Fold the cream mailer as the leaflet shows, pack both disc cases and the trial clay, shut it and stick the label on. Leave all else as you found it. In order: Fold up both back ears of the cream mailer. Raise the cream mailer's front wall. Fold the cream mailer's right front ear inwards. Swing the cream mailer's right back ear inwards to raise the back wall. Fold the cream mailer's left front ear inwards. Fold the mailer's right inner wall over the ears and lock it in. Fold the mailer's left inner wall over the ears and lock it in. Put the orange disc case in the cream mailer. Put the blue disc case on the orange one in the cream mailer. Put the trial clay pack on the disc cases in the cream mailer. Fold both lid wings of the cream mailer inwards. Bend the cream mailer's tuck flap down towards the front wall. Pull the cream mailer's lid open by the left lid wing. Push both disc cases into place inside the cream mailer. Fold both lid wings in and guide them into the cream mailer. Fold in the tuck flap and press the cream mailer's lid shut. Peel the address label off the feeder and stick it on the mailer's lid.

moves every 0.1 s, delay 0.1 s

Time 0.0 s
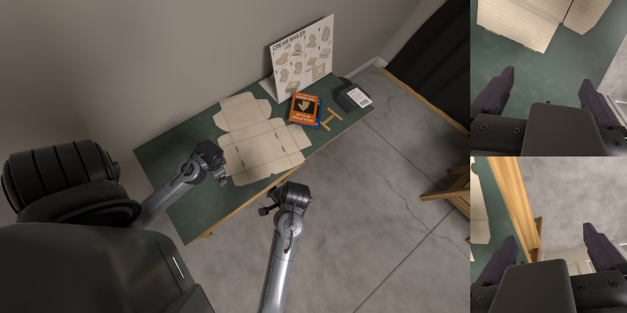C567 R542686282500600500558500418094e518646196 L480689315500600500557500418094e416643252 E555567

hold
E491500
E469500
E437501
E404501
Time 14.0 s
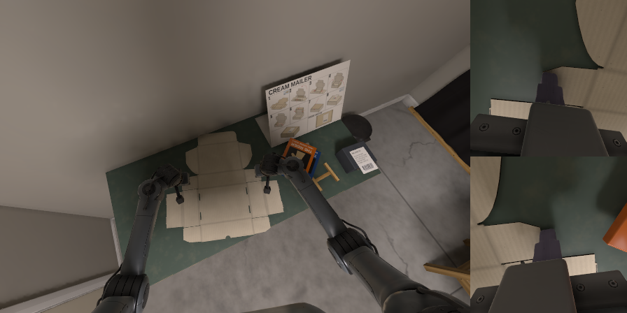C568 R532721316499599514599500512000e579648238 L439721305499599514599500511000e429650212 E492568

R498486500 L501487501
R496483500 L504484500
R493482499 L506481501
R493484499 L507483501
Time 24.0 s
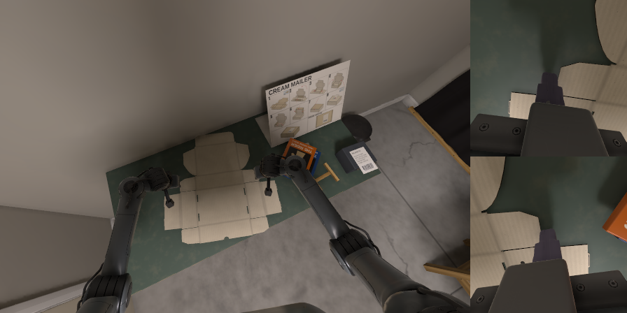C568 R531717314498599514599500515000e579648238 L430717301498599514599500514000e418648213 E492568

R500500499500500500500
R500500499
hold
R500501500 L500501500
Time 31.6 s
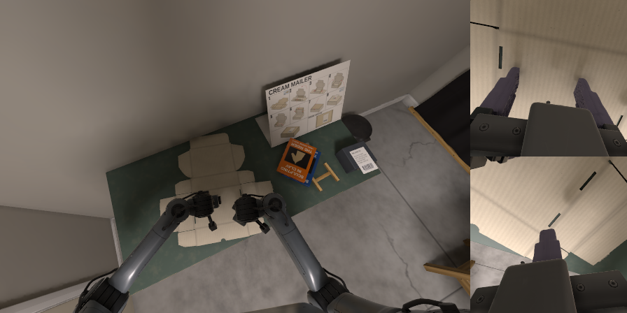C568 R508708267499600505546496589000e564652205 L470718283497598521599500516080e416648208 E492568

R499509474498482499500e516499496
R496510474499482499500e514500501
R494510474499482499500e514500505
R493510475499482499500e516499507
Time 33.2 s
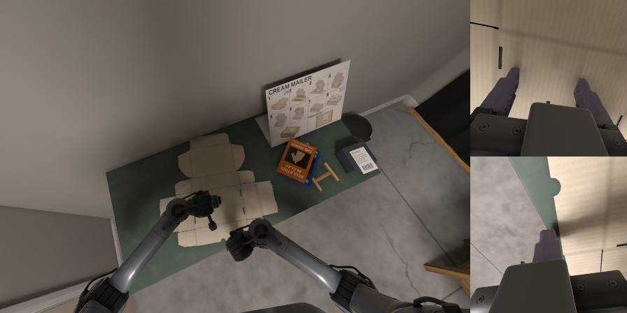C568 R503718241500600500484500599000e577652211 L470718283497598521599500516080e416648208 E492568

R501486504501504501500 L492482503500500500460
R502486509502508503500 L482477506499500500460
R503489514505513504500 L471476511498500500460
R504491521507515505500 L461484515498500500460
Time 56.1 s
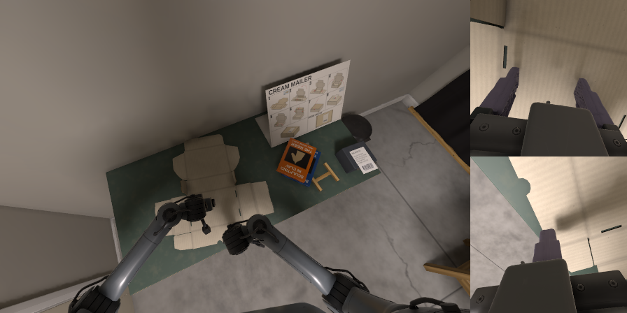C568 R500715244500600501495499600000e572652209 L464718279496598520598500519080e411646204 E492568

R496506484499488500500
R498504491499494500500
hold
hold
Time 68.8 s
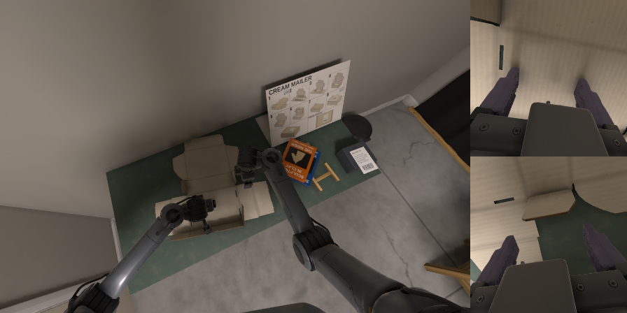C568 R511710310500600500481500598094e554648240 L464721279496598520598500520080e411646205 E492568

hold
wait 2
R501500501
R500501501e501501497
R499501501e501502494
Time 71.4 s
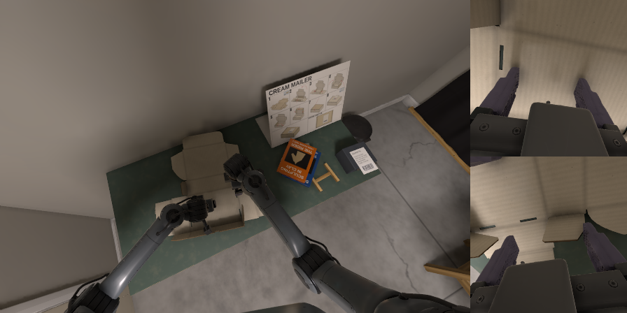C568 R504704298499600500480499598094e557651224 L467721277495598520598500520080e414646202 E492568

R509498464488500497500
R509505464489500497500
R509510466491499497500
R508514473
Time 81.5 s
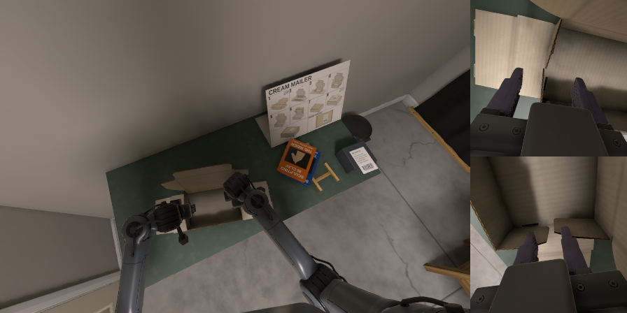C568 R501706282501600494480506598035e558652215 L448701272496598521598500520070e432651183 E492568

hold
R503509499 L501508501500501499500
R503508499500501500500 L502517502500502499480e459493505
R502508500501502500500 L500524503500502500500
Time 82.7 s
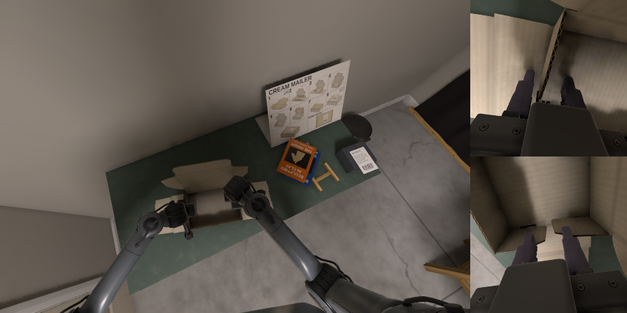C568 R501705282500600500483500599038e562653215 L448721275497598520599500517040e405644193 E492568

L500500500500500500460
R501504499
hold
hold
hold
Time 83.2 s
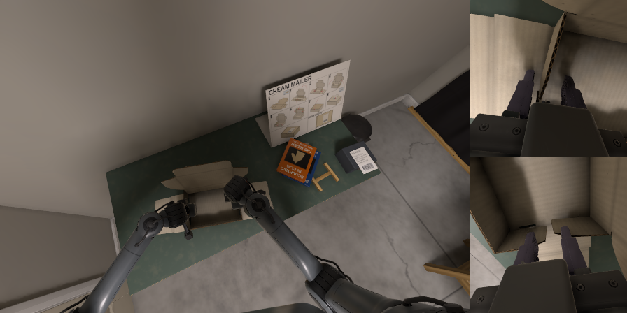C568 R501706282500600500483500599035e562653215 L448720275497598520599500517040e405644193 E492568

hold
hold
hold
hold
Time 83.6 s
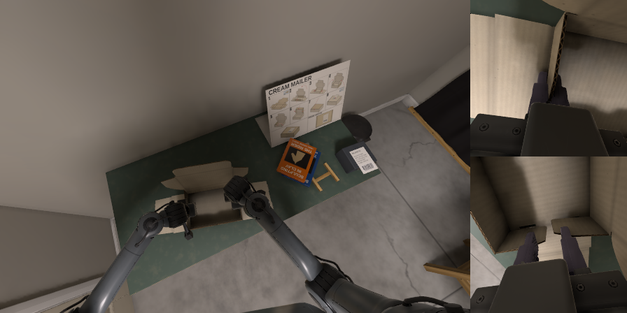C568 R501706282500600500483500599035e562653215 L448720275497598520599500517006e405644193 E492568

hold
R502497499
R503489498500501501465
R502482496504503502500
R502479493507506503500
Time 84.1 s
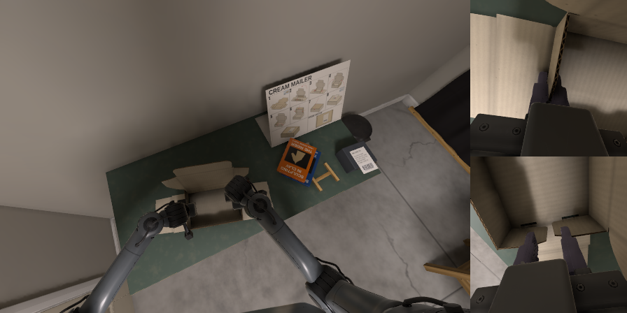C568 R502702282499600501485499599035e562653214 L448720275497598520599500517006e405644193 E492568

R502478490510508504500 L501502500
R502479487512510505500 L501504500
R503479486514510506500 L501506500
R503478486514509507500 L500509499
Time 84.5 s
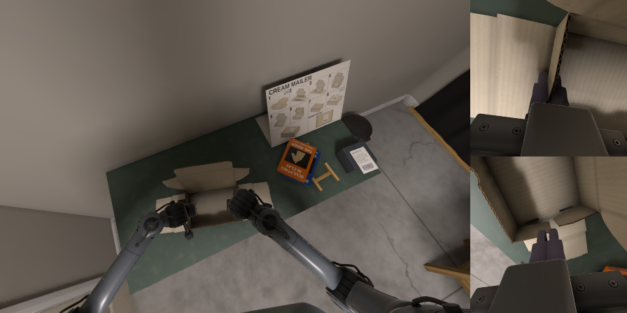C568 R502691276493597522500478598000e582651216 L448720275497598521599500517006e405644193 E492568

R504478486513509508500e555478548 L500511499
R505479486512509509500e549470562 L499512499
R507482489511509509500e536466564
R507485490509508509500
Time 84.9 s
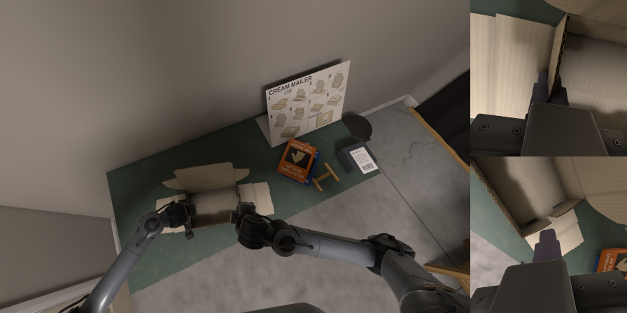C568 R505683270486590542517461590000e603638242 L448721275497598521599500517007e405644194 E492568

R506487491507508509500e509461562
R509489493506509510500e498460559
R511491495505511511500
R513495498503512511500
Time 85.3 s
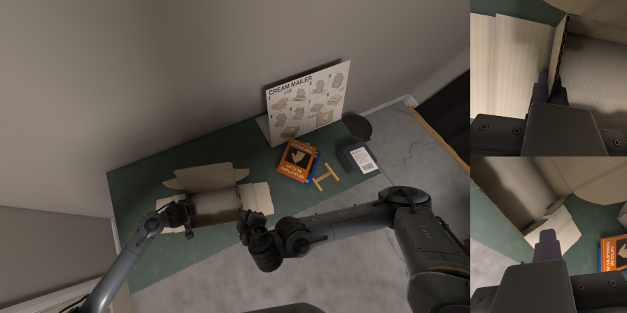C568 R509677266479582553537456582000e603619270 L448721275497598521599500517007e405644194 E492568

R515500501502513511500
R516505505500514510500
R516509508497515509500
R517513510495515509500
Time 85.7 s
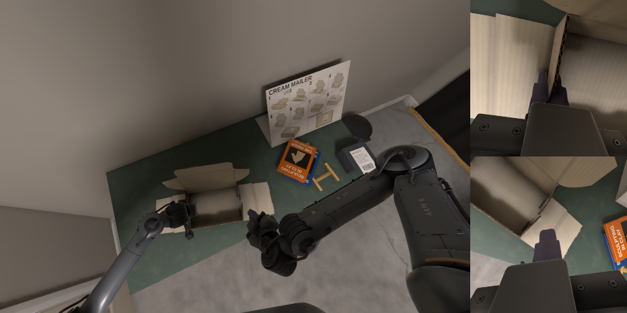C568 R516679268478579557560464572000e597603284 L448721275497598521599500517006e405644193 E492568

R518515512494515508500
R518518514493515507500
R518521514491515506500
R517522516491514506500
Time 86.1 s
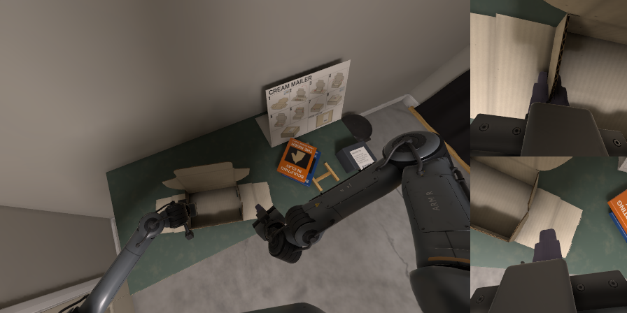C568 R523687274482583554578479558000e600597285 L448721275497598521599500517006e405644193 E492568

R519524515490514505500
R518524519490514504500
R521526518489515502500
R519527520489514502500
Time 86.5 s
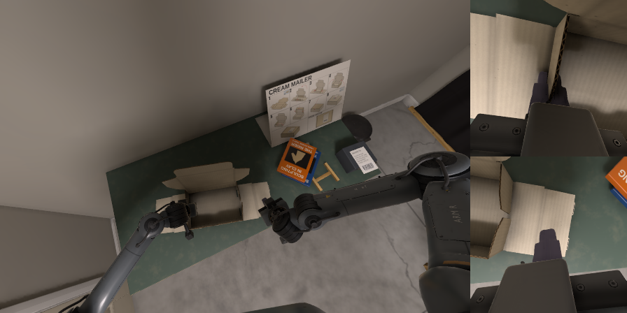C568 R530697280487588545589491544000e611601277 L448721275497598521599500517006e404644194 E492568

R520529520488513501500
R520530521487513500500
R519529520488512499500e493505503
R517525518489510499500e492503505
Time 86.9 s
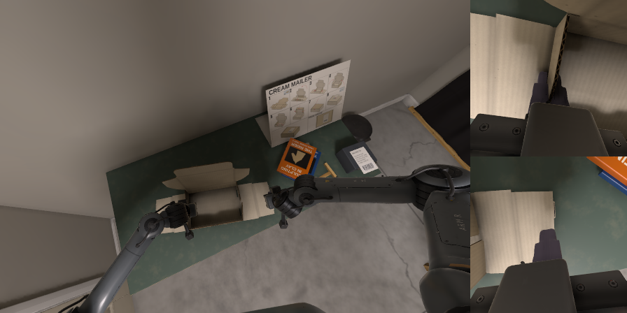C568 R540711290494596528597499523000e613607272 L448721275497598521599500517006e404644194 E492568

R513519514491507499500e493503504
R507510507e496502502
R502503501499501500500e499500500
hold
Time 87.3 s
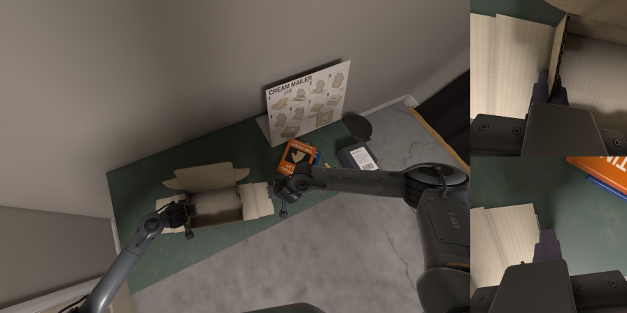C568 R543717294496598520599500517000e611607273 L448721275497598521599500517006e404644193 E492568

hold
hold
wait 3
R500505499
R500510498
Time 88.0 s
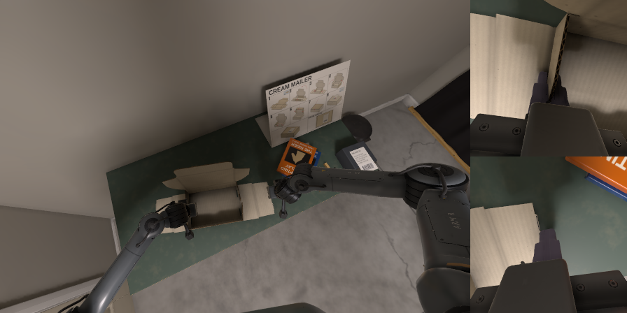C568 R543717294496598520599500517000e611608273 L448721275497598521599500517006e404643194 E492568

R500512497500501500500
R500511498
R498507498
R496502498
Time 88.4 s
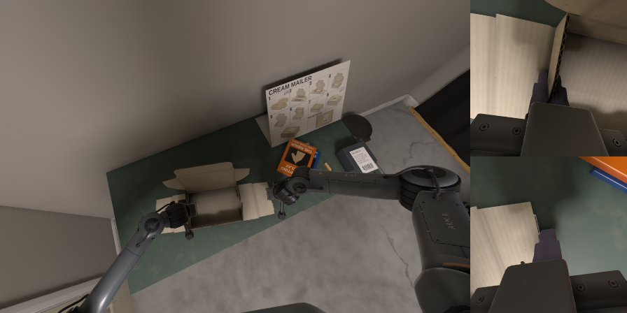C568 R543722294497598520599500516000e609610272 L448721275497598521599500517006e404643194 E492568

R492502498
R489502497
R488502497
R490502498
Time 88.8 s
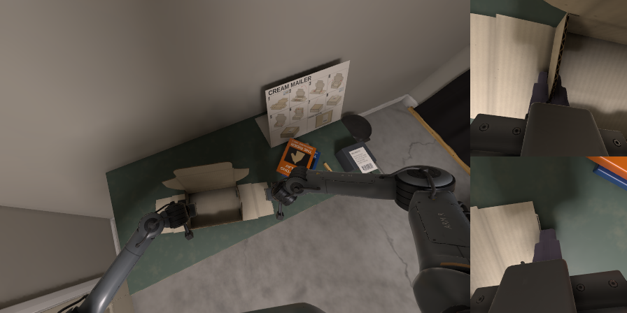C568 R545721291498598520599499517000e611611271 L451721273496598521598500517007e408643191 E492568

R490502498
hold
R490500498
R490497498
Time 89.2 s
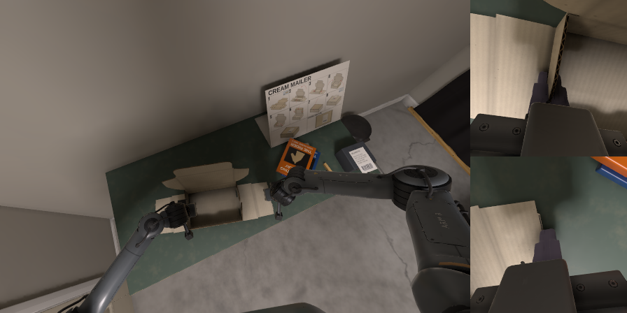C568 R545721291499598521599498516000e610611271 L451721273496598521598500517007e408643191 E492568

R489492498
R489488498
R487485498e500494505
R485483497
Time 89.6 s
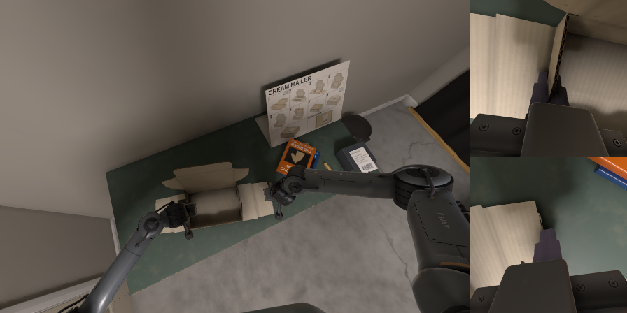C568 R541719293499598521599497516000e607611273 L448721275496598521599500517007e404644194 E492568

R483481497
R481482497
R482485497
R484489497
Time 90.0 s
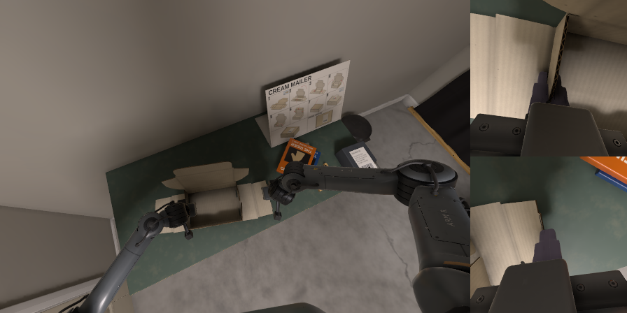C568 R537711292499598521599498516000e606608275 L448721275496598521599500517007e404644194 E492568

R489495498
hold
R500502500500501503500
R505503500501501504540
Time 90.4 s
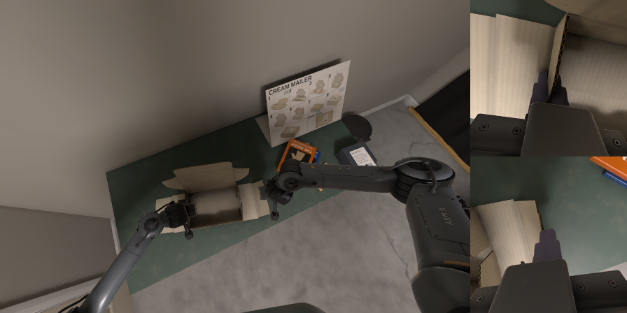C568 R534707292498598521599499516000e605608276 L448721275496598521599500517007e404644194 E492568

R506507500501501506540
R504511500502500508540
R500514500502500507540
R494515498501500506540
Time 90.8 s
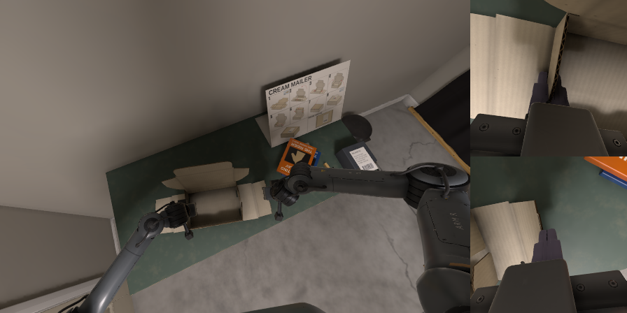C568 R538710293491597523599505516006e612607272 L448721275496598521599500517007e404643194 E492568

R491512498500500504526
hold
hold
hold
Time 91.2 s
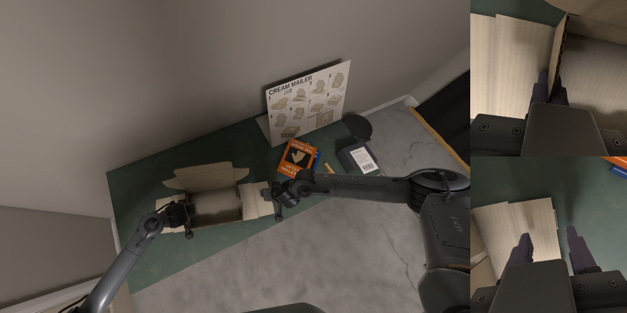C568 R536714292486596524598510515050e613609270 L448721275497598521599500517007e404644194 E492568

hold
hold
R498506499e496501502
R496511498e493504503
R493512497
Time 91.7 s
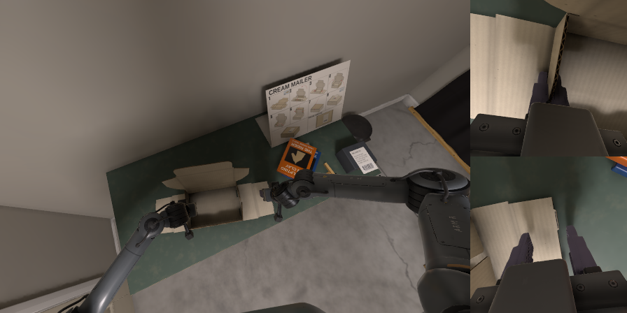C568 R535716292486596524598510515050e613609270 L448721275497598521599500517007e404643194 E492568

R492508497500500501500
R491500498500500503500
R489492497500499505500
R486485496499499507500
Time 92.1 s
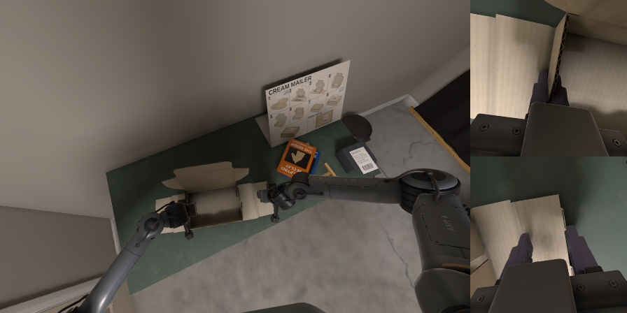C568 R533718292485596524598512515052e610611271 L448721275496598521599500517007e404643194 E492568

R483482496498499508500
R480484496498499508500
R482488496499499507460
R485492497500500504460
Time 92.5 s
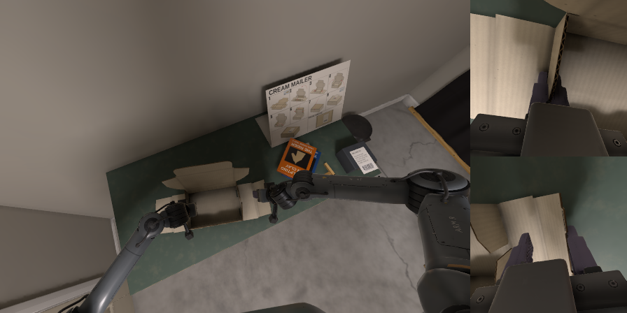C568 R526710290474594522596523515050e613609270 L448721275497598521599500517007e404644194 E492568

R488496498500500502460e494501504
R492500498e495500504
R499502499500500501465
R503502500
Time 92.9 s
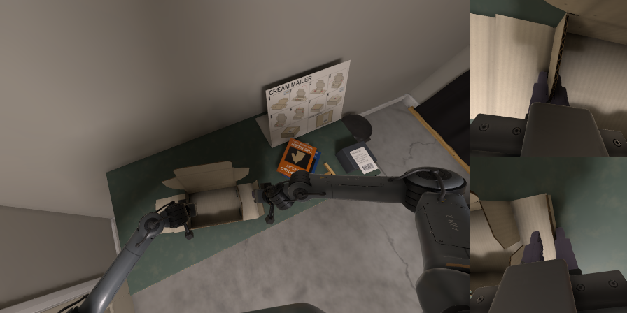C568 R523710290473594523596524515013e611610271 L448721275497598521599500517007e404644194 E492568

R505503500
R505502500
R504501500
hold
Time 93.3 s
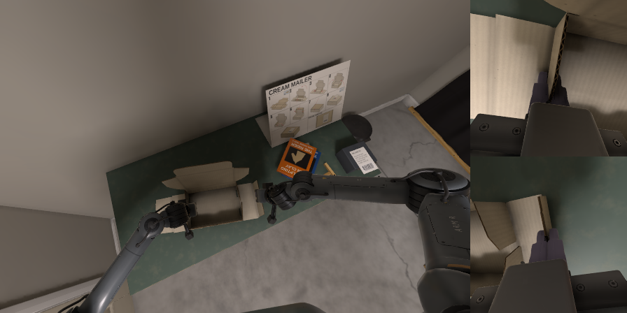C568 R525710290473594523596524515003e613609270 L448721275496598521599500517007e404643194 E492568

hold
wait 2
R497496499500500499500
R495490499500500497500
R492484498500500495500
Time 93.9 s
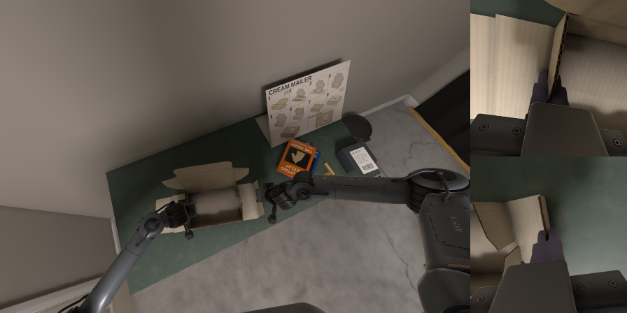C568 R525709290475594523596522515002e611609271 L448721275497598521599500517007e404644194 E492568

R489480498500500495500
R485477497500499497500
R480476496500499499500e481497515
R475479495500499502500
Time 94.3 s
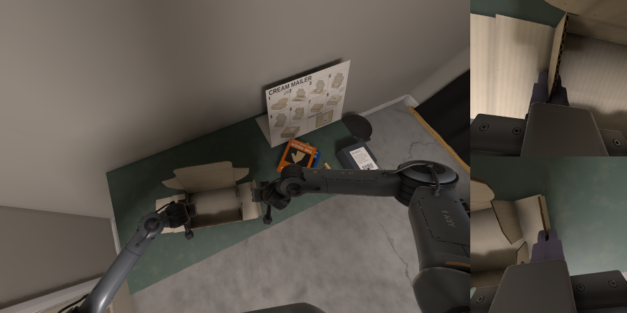C568 R522702290483596524598514515002e606609275 L448721275496598521599500517007e404644194 E492568

R471482495499499505500
R471487495499500507500
R475493495499500508500
R485499497
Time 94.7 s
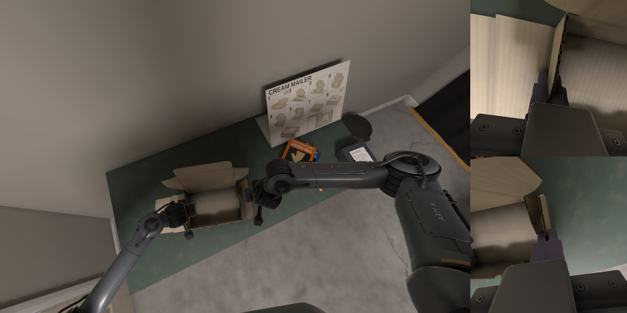C568 R510692288480595523597517515003e598608280 L448721275496598521599500517007e404644194 E492568

R494502499500500503540
R499503499500500501540
R500503500500500500540
R500503500500500500540
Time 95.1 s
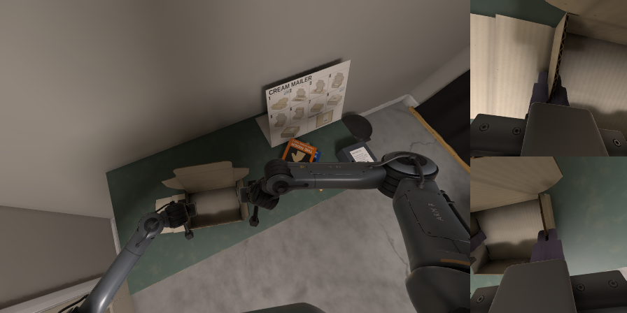C568 R508691287477595523597520515002e598609280 L448721275497598521599500517007e404644194 E492568

R501501500500500501540
R501500499500500501529
R501500499
hold
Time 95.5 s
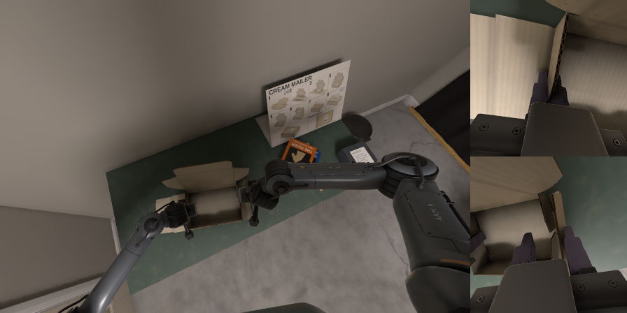C568 R508692287476594522597521515051e598609280 L448721275497598521599500517007e404644194 E492568

hold
hold
hold
R503500500500500499500
R507500501
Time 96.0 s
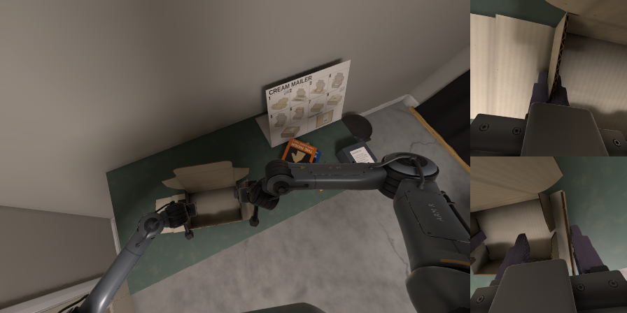C568 R508692287477595522597520515060e598609280 L448721275497598521599500517007e404644194 E492568

R516500502501500498500
R526500504501500497500e516490497
R534499505501500496500
R540499506501500495500
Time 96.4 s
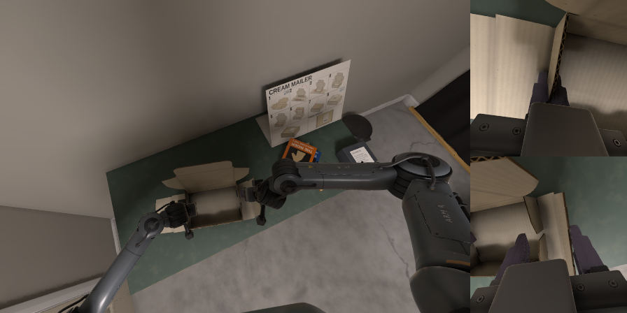C568 R516692289480595524597517515060e603607279 L448721275497598521599500517007e404644194 E492568

R543499506500500495500
R541499507500500495500
R535499506501500496500
R527499503501500497500e515489492
